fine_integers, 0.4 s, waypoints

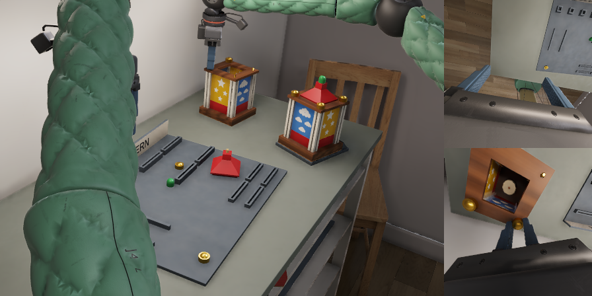R 994 -434 168, 1 0 -100, -53 85 -1, 22. L 687 362 340, 0 0 -100, 0 -100 0, 110. Base. Camera 216 852 709, 42 -77 -48, -85 -52 8
99380,-43388,16758,-8592,30163,-65,2188,68699,36183,33992,-31407,-6,30,11000,0,0,0

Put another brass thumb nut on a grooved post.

99382,-43404,16621,-19870,24373,-27,3288,68672,36211,34002,-31405,-6,20,11000,-4,-1,1
